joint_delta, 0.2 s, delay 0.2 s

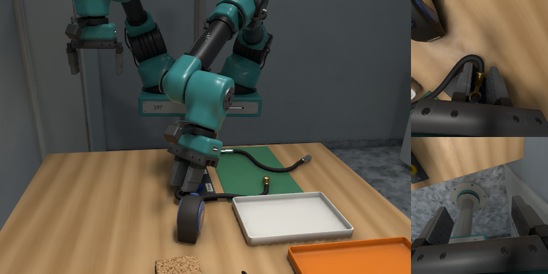R joints -7 27 104 -25 54 22, 600 -271 217, 0 0 -100, 1 -100 0, 93. L joints -20 71 59 -14 35 -16, 830 -61 30, 30 -29 -91, -69 -72 0, 24. Camera 1470 -59 387, -93 6 -37, 5 100 2

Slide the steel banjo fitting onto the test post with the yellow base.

R458537501501497402447 L491447508510545494500
